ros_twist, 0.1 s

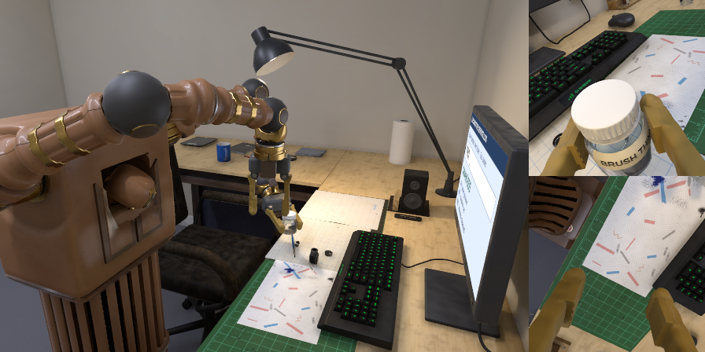R 419 121 1014, -1 0 -100, 96 29 -1, 56. L 393 354 855, 67 -67 -32, -71 -71 0, 42. Camera 695 -581 1350, -36 87 -33, 93 38 0

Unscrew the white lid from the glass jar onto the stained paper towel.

right_twist: {linear: {x: 0.001, y: -0.004, z: -0.005}, angular: {x: 0.00, y: 0.00, z: 0.00}}
right_gripper: {position: 0.056}
left_twist: {linear: {x: 0.011, y: -0.045, z: 0.005}, angular: {x: 0.00, y: 0.00, z: 0.00}}
left_gripper: {position: 0.030}
